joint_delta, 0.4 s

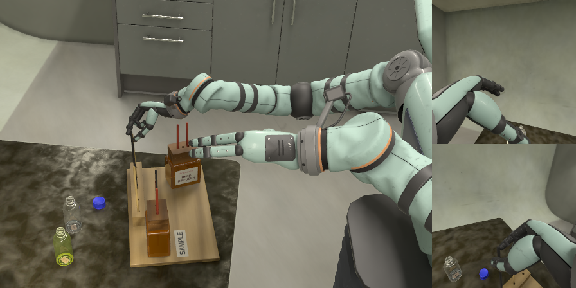R joints 47 39 -22 90 40 -80 120, 680 -246 964, 53 44 -73, 66 -75 2, 9, tips 13 24 104, 12 55 106, 5 37 62. L joints 31 119 12 130 84 -53 134, 458 245 1310, 62 -57 -54, -77 -54 -33, 81, tips 13 10 103, 18 -89 104, 3 -89 105. Torso joints 241. Camera 451 961 1843, 2 -80 -60, -100 -5 3

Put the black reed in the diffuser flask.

R499501501500501502499493t500504500i501493499m500500500
